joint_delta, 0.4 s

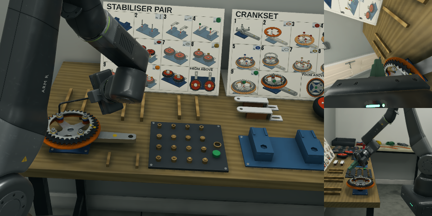R joints 39 36 99 75 54 -36, 504 -161 119, 71 43 -56, -47 -31 -83, 0. Torso joints 478. Base. Camera -441 -231 737, 81 -11 -57, -10 -99 5

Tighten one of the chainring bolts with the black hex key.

R486515531548509522517 B500500500
